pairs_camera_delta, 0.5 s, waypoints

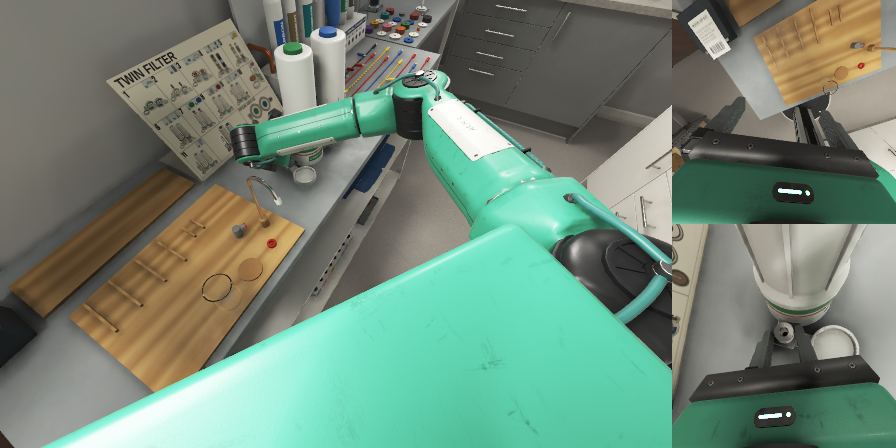R -155 -198 779, 20 -10 97, 95 25 -17, 33. L -419 10 226, 0 55 84, 90 -36 24, 110. Base. Head -25 57. Camera 580, 0 -55 -84

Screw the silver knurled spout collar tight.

R: position x=+0 y=+0 z=+1 rotation rx=+0.0 ry=+1.4 rz=+2.5 grip=-12 | L: position x=+1 y=+0 z=+0 rotation rx=+0.0 ry=+0.0 rz=+0.0 | base forward=+0 left=+0 turn_left=+0.0 | head pan=+0.1 tilt=-0.1
